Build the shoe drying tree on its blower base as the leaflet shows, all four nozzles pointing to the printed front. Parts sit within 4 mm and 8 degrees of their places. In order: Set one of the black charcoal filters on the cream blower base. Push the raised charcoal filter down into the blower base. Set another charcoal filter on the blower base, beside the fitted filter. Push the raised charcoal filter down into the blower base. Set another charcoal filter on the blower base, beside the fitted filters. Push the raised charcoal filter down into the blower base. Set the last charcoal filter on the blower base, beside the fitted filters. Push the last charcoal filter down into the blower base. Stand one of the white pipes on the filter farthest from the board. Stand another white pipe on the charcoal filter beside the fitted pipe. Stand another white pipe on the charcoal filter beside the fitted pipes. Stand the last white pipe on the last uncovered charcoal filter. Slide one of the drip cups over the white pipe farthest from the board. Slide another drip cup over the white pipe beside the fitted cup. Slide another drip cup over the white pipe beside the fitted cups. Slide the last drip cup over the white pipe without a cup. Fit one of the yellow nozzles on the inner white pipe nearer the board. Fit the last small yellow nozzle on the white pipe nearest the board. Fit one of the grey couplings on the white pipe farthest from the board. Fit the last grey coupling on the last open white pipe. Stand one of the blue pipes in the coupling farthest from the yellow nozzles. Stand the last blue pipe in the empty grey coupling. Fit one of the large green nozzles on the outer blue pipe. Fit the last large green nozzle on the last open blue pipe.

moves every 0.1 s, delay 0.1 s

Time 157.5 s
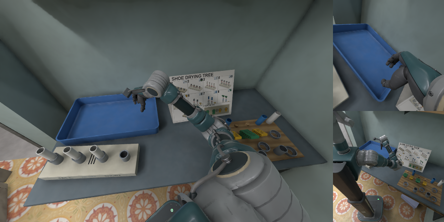C549 R468605352482598497449494586046t515516624i523578626m506577625r490540566l479539560e551607313 E463548

R557505517497519505500
R558504516497518504500
R559504515498518504500
R559505513498518504500
R559505512498519504500
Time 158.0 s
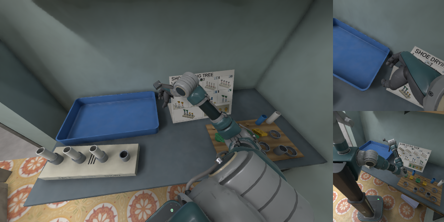C549 R496607361473596500479495598046t515516624i523578626m506577625r490540566l479539560e572607300 E463548

R559505511498519504500
R559505510498518503500
R559505509498517503500
R560505508498517502500
R560505506498518502500
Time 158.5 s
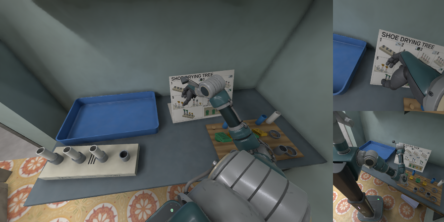C549 R529610368466594506513498599046t515516624i523578626m506577625r490540566l479539560e582611283 E463548

R559505505498518502500
R559505504499518502500
R559505503499517501500
R559505502499517501500
R559505501499517500500
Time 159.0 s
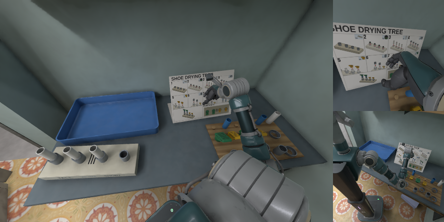C549 R559612371466593515542501591046t515516624i523578626m506577625r490540566l479539560e583613274 E463548

R558504501500517500500
R558504499501517500500e504499490
R559504498501517501500
R559504496501517500500
R558504496501516500500
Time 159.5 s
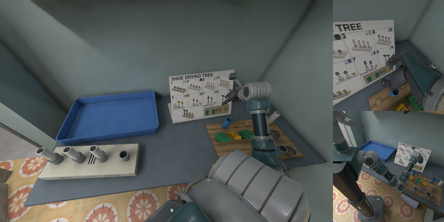C549 R589614372470592525567501575046t515516624i523578626m506577625r490540566l479539560e584614269 E463548

R558505495501514500500
R558504495501512500500
R559504494501509499500
R558503493501506499500
R558504493
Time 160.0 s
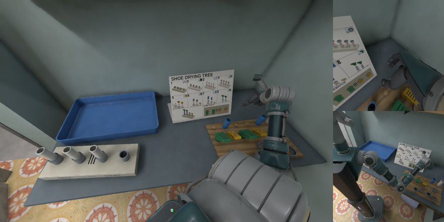C549 R616616370475592531579501562046t515516624i523578626m506577625r490540566l479539560e586612268 E463548

R558504493e515483504
R559503493e517480506
R559503493e516478510
R557503494e515476514
R554503494e514473516
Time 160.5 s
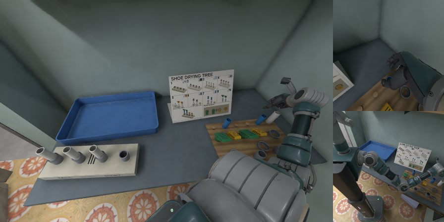C549 R646618367475591532579501561046t515516624i523578626m506577625r490540566l479539560e593604271 E463548

R547505494500501499500
R539509495
R526514497
R513517499
R503515499
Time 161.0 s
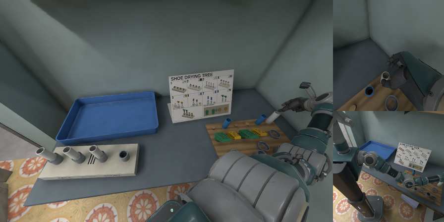C549 R666623365475591532579501561046t515516624i523578626m506577625r490540566l479539560e598593278 E463548

hold
R498502499
hold
hold
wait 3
R496498500
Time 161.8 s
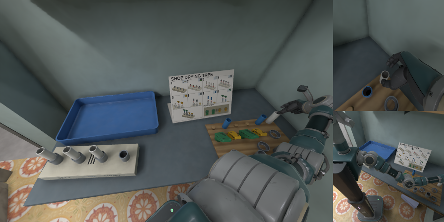C549 R667626365475592532580500560046t515516624i523578626m506577625r490540566l479539560e598593278 E463548

hold
hold
hold
R498506500
R497513501
R497518501
